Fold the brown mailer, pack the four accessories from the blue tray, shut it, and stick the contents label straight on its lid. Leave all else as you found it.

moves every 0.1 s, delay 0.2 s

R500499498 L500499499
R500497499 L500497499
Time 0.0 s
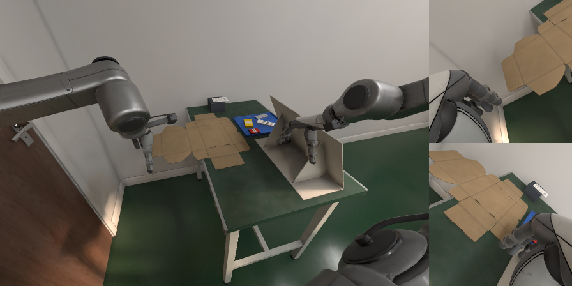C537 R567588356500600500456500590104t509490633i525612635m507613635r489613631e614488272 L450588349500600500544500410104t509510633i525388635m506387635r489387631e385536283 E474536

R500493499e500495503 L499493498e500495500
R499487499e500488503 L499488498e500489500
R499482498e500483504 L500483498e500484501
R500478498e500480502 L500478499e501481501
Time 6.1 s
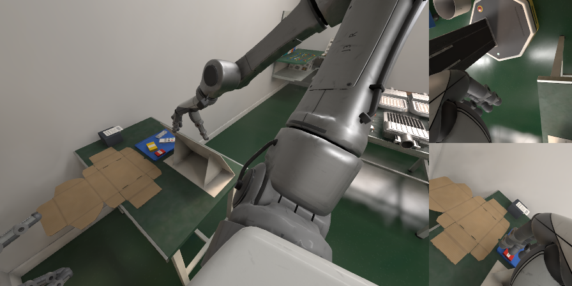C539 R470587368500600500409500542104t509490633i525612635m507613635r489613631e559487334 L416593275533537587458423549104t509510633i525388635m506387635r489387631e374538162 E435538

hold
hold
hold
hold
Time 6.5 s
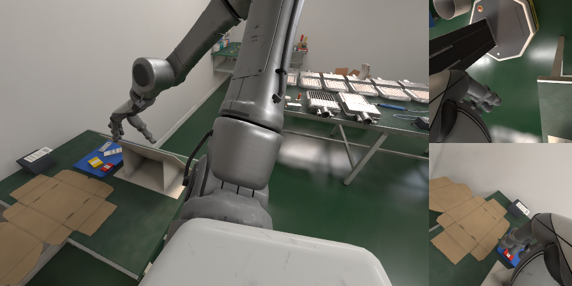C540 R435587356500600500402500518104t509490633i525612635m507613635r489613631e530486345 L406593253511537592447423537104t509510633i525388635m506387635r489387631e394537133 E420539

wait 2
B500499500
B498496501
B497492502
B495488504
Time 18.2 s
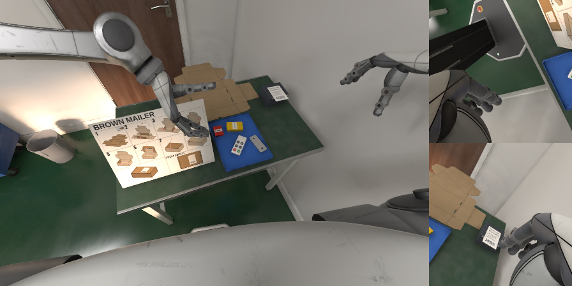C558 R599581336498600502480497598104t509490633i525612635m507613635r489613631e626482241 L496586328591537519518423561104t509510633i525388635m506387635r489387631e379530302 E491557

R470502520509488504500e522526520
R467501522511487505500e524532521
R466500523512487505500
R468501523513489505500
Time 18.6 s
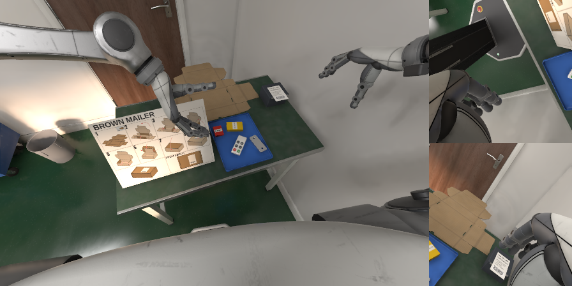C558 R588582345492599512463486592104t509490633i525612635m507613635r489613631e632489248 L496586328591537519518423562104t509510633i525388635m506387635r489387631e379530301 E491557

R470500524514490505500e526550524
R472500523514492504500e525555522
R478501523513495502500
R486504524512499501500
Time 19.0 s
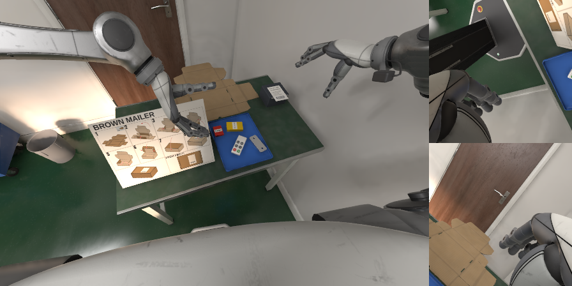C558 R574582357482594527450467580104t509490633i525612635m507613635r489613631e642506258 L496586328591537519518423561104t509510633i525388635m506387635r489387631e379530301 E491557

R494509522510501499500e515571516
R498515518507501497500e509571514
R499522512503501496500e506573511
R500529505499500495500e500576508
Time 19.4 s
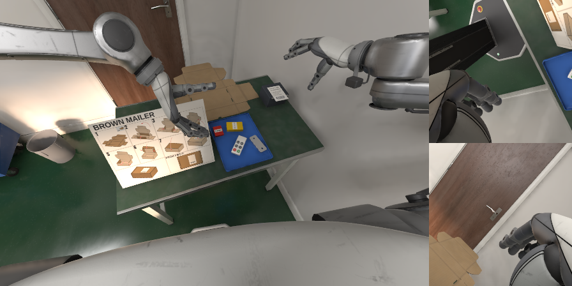C558 R569585368481589541449456574104t509490633i525612635m507613635r489613631e650532265 L496586328591537519518423561104t509510633i525388635m506387635r489387631e379530301 E491557

R501536498495498493500e494575506
R500543490491495492500e489573503
R494545482488491492500e484569503
R487543475487485494500e480565502
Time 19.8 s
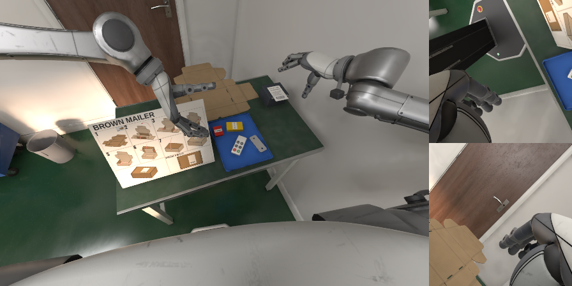C558 R570599370488592536444463574104t509490633i525612635m507613635r489613631e651562268 L496586328591537519518423562104t509510633i525388635m506387635r489387631e379530301 E491557

R481538469488480496500e477560500
R478532464490477498500e475554498
R476525463493475500500e474548498
R475518464495474503500e473542498
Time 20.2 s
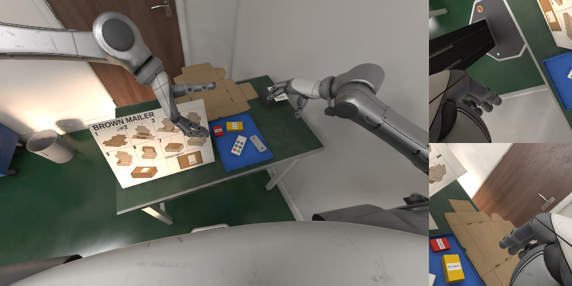C558 R565618358488598517425480563104t509490633i525612635m506613635r489613631e643590267 L496586328591537519518423562104t509510633i525388635m506387635r489387631e379530301 E491557

R476513465497475505500e473537498
R478508468499476505500e476531498
R481504473500479506500e478525500
R484502477501482506500e481520500
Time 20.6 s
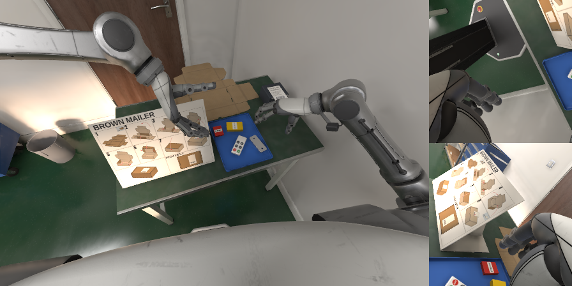C558 R554626342479598505408479532104t509490633i525612635m506613635r489613631e632609264 L496586328591537519518423561104t509510633i525388635m506387635r489387631e379530301 E491557

R488501482501486505500e485515500
R492499487501490504500e490510501
R495499492501495502500e494505502
R498499497500498501500
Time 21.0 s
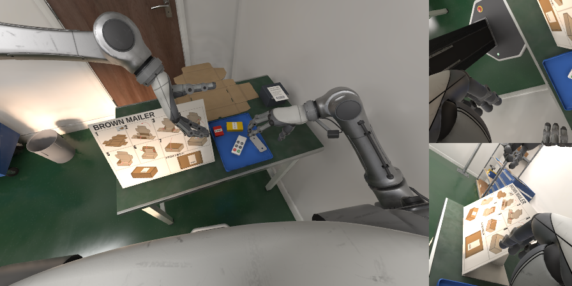C558 R548627333470595502405470508104t509490633i525612635m506613635r489613631e624619262 L496586328591537519518423562104t509510633i525388635m506387635r489387631e379530301 E491557

R499499499
hold
hold
hold
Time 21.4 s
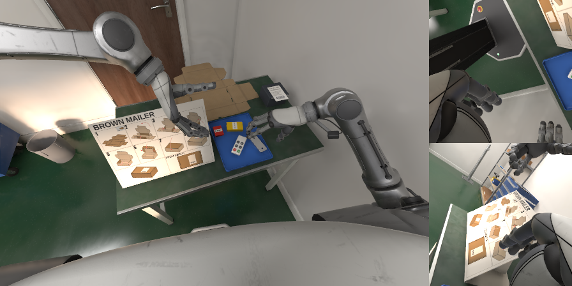C558 R547627332469595501405469504104t509490633i525612635m506613635r489613631e623620262 L496586328591537519518423561104t509510633i525388635m506387635r489387631e379530301 E491557

hold
hold
R499498498
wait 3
B501500500
B506499500
B514498500
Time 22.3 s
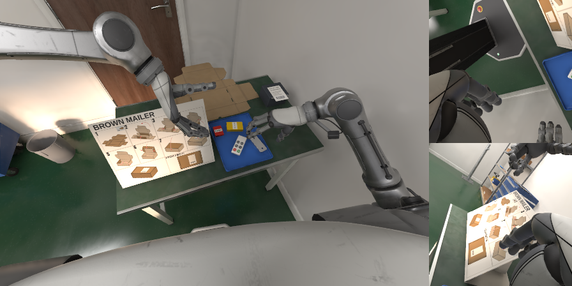C558 R547627332469595501405469505104t509490633i525612635m506613635r489613631e623620262 L496585328591537519518423561104t509510633i525388635m506387635r489387631e379530301 E491557

B522496501
R500501502 B530495501
B536494501
B542493501
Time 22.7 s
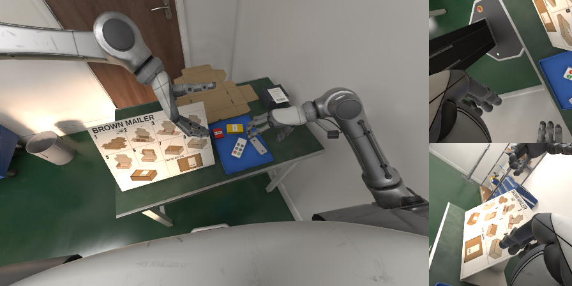C558 R547626333469595501405469504104t509490633i525612635m506613635r489613631e623620264 L496585329591537519518423561104t509510633i525388635m506387635r489387631e379530303 E491557

B547493502
B551492502
B553491502
B555491502
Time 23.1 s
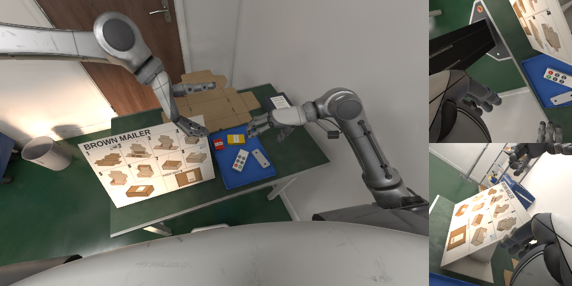C558 R547627332469595501405469505104t509490633i525612635m506613635r489613631e623620263 L496586328591537519518423561104t509510633i525388635m506387635r489387631e379530302 E491557

B556492502
B556491501
B554491501
B551492502
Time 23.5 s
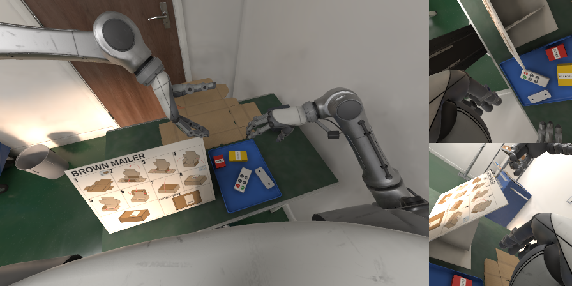C558 R547627332469595501405469505104t509490633i525612635m506613635r489613631e623620262 L496586328591537519518423562104t509510633i525388635m506387635r489387631e379530301 E491557

B547493502
B542493501
B536494501
B529496501
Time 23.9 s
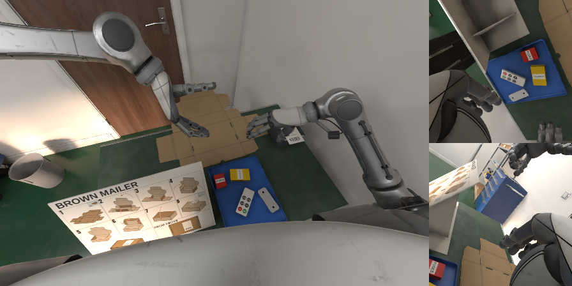C558 R547627332469595501405469505104t509490633i525612635m506613635r489613631e623620261 L496586327591537519518423562104t509510633i525388635m506387635r489387631e379530301 E491557

B522497501
B515497501
hold
hold
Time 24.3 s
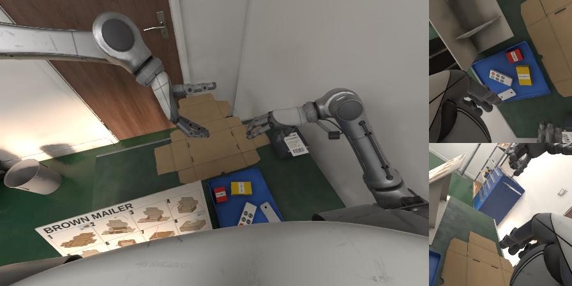C558 R547627331469595501405469505104t509490633i525612635m506613635r489613631e623620261 L496586327591537519518423562104t509510633i525388635m506387635r489387631e379529300 E491557

hold
hold
hold
hold
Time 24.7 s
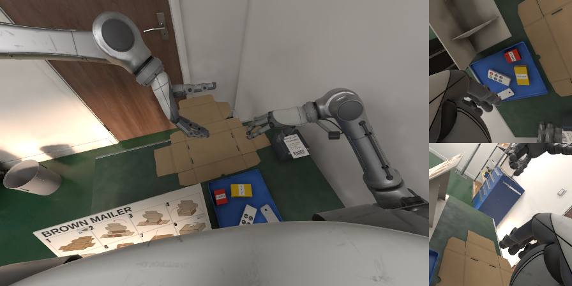C558 R547626332469595501405469504104t509490633i525612635m506613635r489613631e623620262 L496585327591537519518423561104t509510633i525388635m506387635r489387631e379530301 E491557

hold
hold
hold
hold
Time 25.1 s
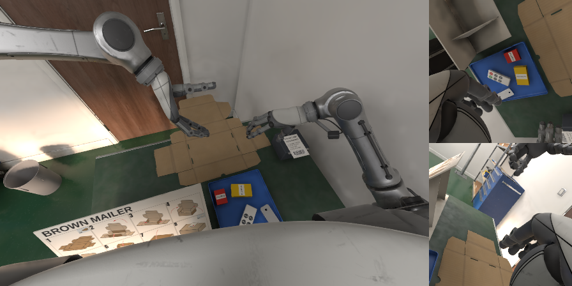C558 R547627332469595501405469505104t509490633i525612635m506613635r489613631e623620262 L496586328591537519518423562104t509510633i525388635m506387635r489387631e379530301 E491557

hold
Li499500500m500504500
Li497500500m499525496r499517501
Li494500500m499554477r499546491
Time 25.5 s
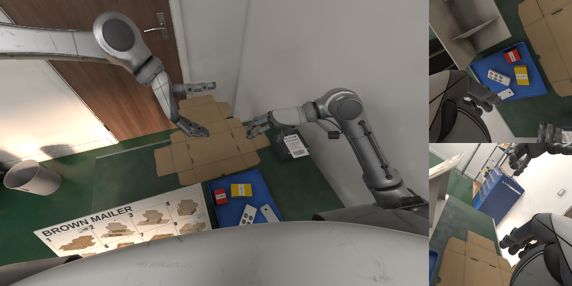C558 R547627332469595501405469505104t509490633i525612635m506613635r489613631e623620262 L496585328591537519518423561104t509510633i525388635m506387635r489387631e379530301 E491557

Li493500500m500555459r500565460
Lm501532456r501546444
Lm501511474r502518455
Lm501503490
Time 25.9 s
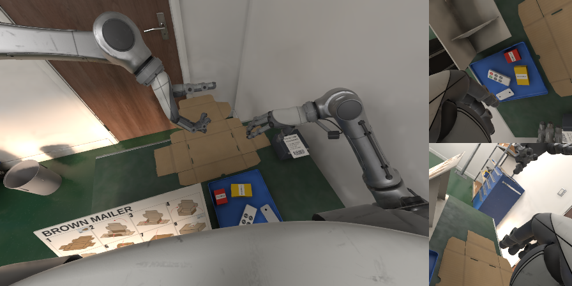C558 R547627332469595501405469505104t509490633i525612635m506613635r489613631e623620262 L496585328591537519518423562079t509510633i519388634m505442611r488439617e379530301 E491557

Lm500501494r500500494
Lr500500498
Ri499500500m500496500 Lm500500497
Ri497500500m499475496r499483501
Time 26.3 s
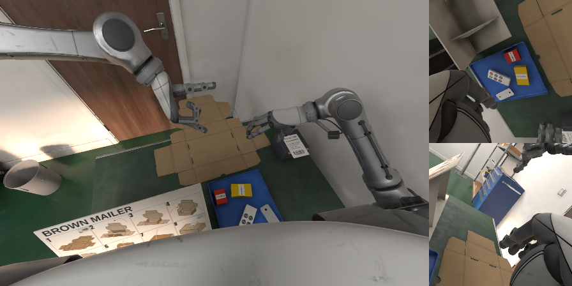C558 R547627332469595501405469505104t509490633i525612635m506613635r489613631e623620262 L496585328591537519518423562073t509510633i517389635m507453583r489457572e379530301 E491557

Ri494500500m499446477r499454491
Ri493500500m500445459r500435460
Rm501468455r501454444
Rm501489474r502482455
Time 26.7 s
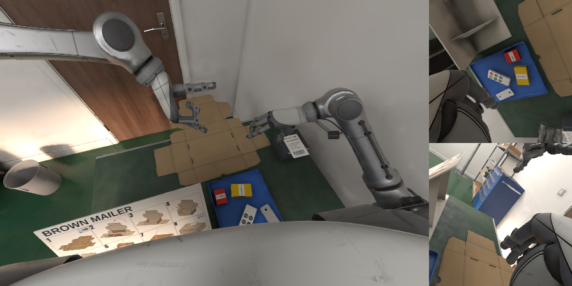C558 R547627332469595501405469505090t509490633i521612635m506580628r488589631e623620262 L496585328591537519518423561073t509510633i517389635m507453580r489457571e379530301 E491557

Rm501497490
Rm500499494r500500494
Rt500503501i499499501r500500498 Lt500497501i499501501
R501505501500498500500t501506501i500495501 L497505497496495500500t501494501i500505501
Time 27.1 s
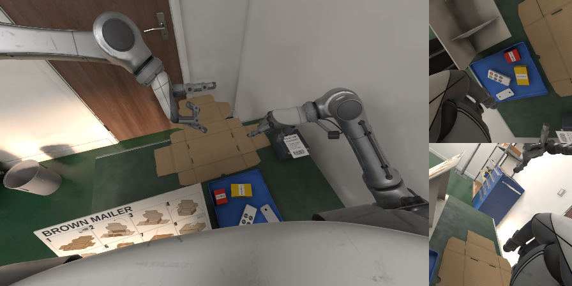C558 R547627332469595501405469505073t509490633i517611635m507547585r489543573e623620262 L496586328591537519518423561073t509510633i517389635m507453580r489457571e379530301 E491557

R503512504500496499500t502509501i500492501 L493513495491489499500t502491501i500508501
R504516505500495499500t502510500i500491500 L491517494488486499500t502490500i500509500
R503517505501494499500t502509500i500490500 L491517494487486499500t502491500i500510500
R504516505501494498500t502509498i500490497 L491517494487486499500t502491498i500510497
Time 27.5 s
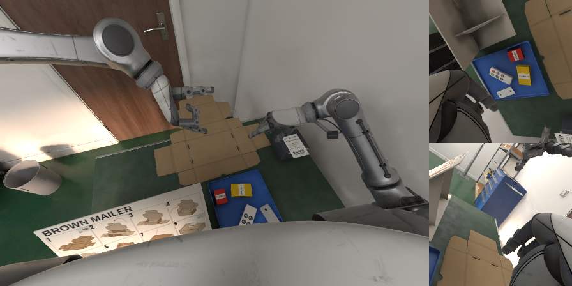C558 R548629333469595500405469502063t510497634i516605636m506547580r489543571e622620263 L495588327589538524513428568063t510503634i516395636m507453580r489457571e377531300 E491557

R504516505500494498500t502509495i500490494 L492517494487486500500t502491495i500510494
R504516505500495499500t503509492i500491491 L492516494488486500500t503491492i500509491
R504517505501495499500t502509490i500491491 L492517494488485499500t502491490i500509491
R504517505501494498500t502509493i500491494 L492517494487485499500t502491493i500509494
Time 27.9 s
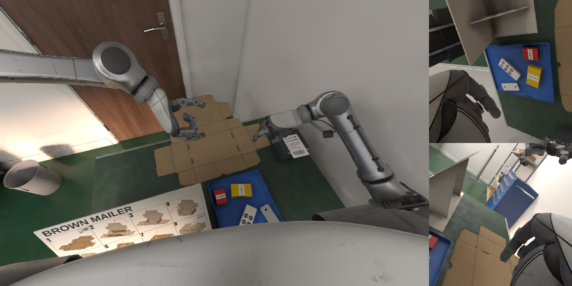C558 R550637336471596497405471493043t512510632i517590632m506547580r489543571e622620266 L491596326583544535496442582043t512490632i516410632m507453580r489457571e374536298 E491557

R504516506501494498500t502510497i501491498 L491516494487486499500t502490497i501509498
R504516506500495499500i501490500 L491516494488486499500i501510500
R504516505500495499500t501505500i501495500 L492517494488486500500t501495500i501505500
R504516504501495498500t501503500i501495500 L493517495488486500500t501497500i501505500
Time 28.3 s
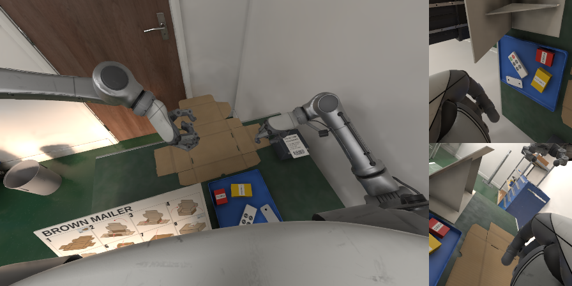C558 R552645338473596496405473485025t515522623i517578624m506547580r489543571e621620269 L487604324575550543477459588025t515478622i517422624m507453580r489457571e371540295 E491557

R504517504501495498500t500504500 L492516495488486499500t500496500
R504517504501495499500t501504500i500497500 L492516495487486499500t501496500i500503500
R503517504500496499500t500502499i500498499 L492516495487486499500t500498499i500502499
R502517503500497499500t500505499i500494498m500500499r500500499 L492517495488486499500t500495498i500506498m500500498r500500499
